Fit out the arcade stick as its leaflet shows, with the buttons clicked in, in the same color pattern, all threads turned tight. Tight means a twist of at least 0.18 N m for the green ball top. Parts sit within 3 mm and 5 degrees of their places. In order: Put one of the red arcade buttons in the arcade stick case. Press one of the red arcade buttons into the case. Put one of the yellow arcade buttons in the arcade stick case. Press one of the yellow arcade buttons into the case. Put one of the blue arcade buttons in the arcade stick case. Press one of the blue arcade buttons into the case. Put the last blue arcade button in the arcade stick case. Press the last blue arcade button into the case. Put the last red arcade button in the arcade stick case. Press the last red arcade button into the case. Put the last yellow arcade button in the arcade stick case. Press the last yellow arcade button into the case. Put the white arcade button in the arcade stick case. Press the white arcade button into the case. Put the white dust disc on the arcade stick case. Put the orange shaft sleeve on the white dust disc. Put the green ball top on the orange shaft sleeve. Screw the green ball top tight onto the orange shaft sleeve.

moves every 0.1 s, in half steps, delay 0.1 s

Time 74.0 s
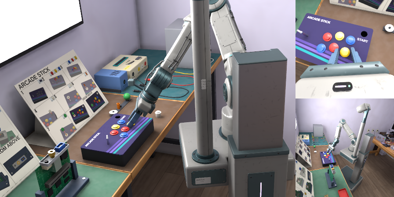C526 R463701616439579502503500600039e557598651

R496472500
R496476500
hold
hold
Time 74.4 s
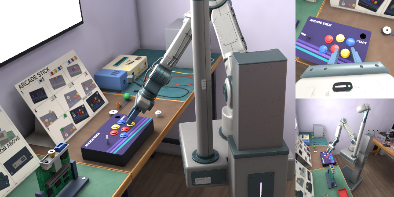C526 R463697616439579502503500600039e558593647

hold
R500500500500500500474
hold
hold
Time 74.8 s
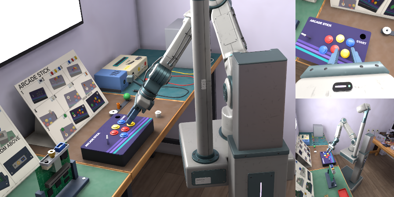C526 R463697617439579502503500600030e558593648

hold
R502504499
R502514499
R502520499
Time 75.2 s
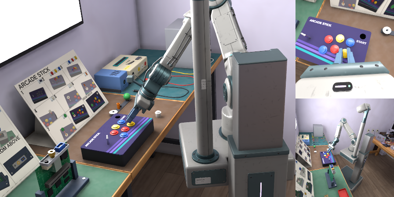C526 R463698617439579502503500600013e557595649

R500520500
R500520500
R500520500
hold
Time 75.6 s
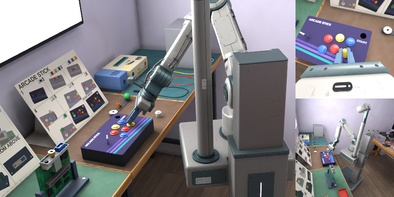C526 R463698617438578502503499600013e557597650

hold
R501500502
R506480508498504496532
R523466533500516496500
R545464561501530497500e554456465
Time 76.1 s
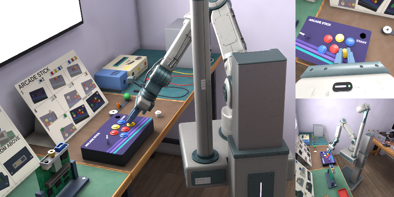C526 R463696618439579503505500600034e560591646

R558486585500544500500e566486490
R568506600500550500500e567510510
R574516604499552498500
R575518601499552498500
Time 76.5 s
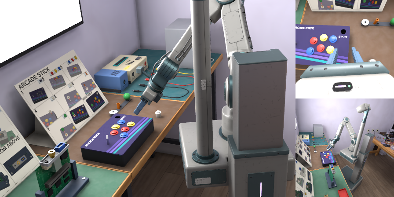C526 R476694635443579521535500594045e574590645

R569518593500548500500
R559518581502540499500
R540522556502528499500
R524528533500518500500
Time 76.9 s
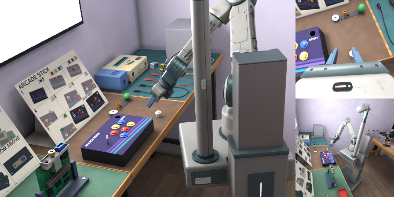C526 R488697652451580536560500580045e581593646

R511526513
R504518505
R500508500502500499500
hold
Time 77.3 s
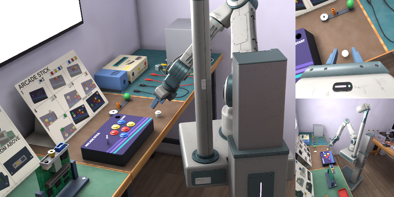C526 R491702656454580539566501575045e582597650

hold
hold
R499518498
R499534498
